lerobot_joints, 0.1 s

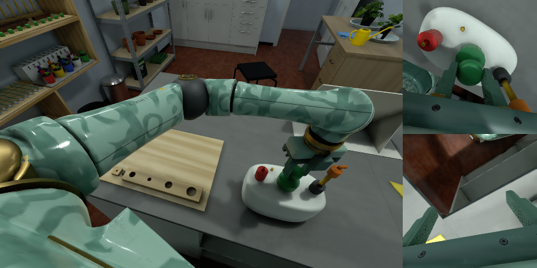R joints 87 78 -90 144 -132 104 -146, 305 -290 189, 0 0 -100, 0 100 0, 110. L joints 86 6 -82 82 116 -117 -28, 483 -25 189, 0 1 -100, 61 -79 0, 38. Torso joints 312. Base. Head 35 47. Camera 141 45 597, 56 39 -74, 57 -82 0
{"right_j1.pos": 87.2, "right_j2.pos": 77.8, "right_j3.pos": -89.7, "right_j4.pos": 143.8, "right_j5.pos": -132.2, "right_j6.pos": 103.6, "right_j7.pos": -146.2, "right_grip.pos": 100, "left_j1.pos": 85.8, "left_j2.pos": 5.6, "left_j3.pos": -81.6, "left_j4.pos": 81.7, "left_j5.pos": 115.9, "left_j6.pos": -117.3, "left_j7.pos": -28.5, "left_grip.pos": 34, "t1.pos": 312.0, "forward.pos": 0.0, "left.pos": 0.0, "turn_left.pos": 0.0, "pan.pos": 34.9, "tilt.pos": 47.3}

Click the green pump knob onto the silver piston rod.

{"right_j1.pos": 87.1, "right_j2.pos": 77.8, "right_j3.pos": -89.7, "right_j4.pos": 143.7, "right_j5.pos": -132.2, "right_j6.pos": 103.6, "right_j7.pos": -146.2, "right_grip.pos": 100, "left_j1.pos": 85.5, "left_j2.pos": 5.5, "left_j3.pos": -81.8, "left_j4.pos": 81.7, "left_j5.pos": 115.5, "left_j6.pos": -117.1, "left_j7.pos": -28.5, "left_grip.pos": 26, "t1.pos": 312.0, "forward.pos": 0.0, "left.pos": 0.1, "turn_left.pos": 0.0, "pan.pos": 35.0, "tilt.pos": 47.3}
